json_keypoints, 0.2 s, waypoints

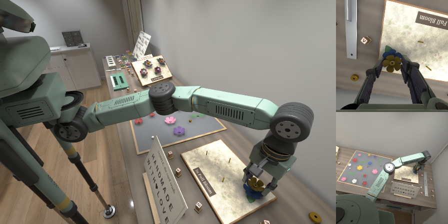R 738 -423 937, 0 0 -100, -19 98 0, 45. Base. Camera 397 -567 1406, 29 76 -58, 92 -38 -4
{"arm": {"points": [737.4, -424.0, 1056.8, 743.7, -455.6, 936.7, 731.3, -391.3, 936.9]}, "base": [0.0, 0.0, 0.000]}

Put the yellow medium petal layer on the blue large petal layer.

{"arm": {"points": [737.4, -423.9, 1052.8, 743.7, -455.5, 932.7, 731.3, -391.3, 932.9]}, "base": [-0.1, 0.1, 0.000]}
